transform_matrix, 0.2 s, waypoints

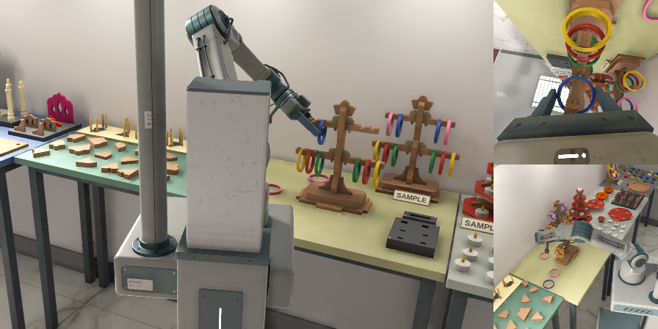R 534 -200 215, -39 -74 -55, 92 -30 -26, 75. Base. Camera -1018 -86 692, 93 6 -36, 8 -100 4
matrix: -0.027 0.919 -0.394 0.534 0.607 -0.298 -0.736 -0.200 -0.794 -0.259 -0.550 0.215; gripper: 0.075
base: 0.000 0.000 0.000

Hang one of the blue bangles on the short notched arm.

matrix: -0.028 0.919 -0.393 0.535 0.616 -0.294 -0.731 -0.200 -0.787 -0.263 -0.558 0.215; gripper: 0.089
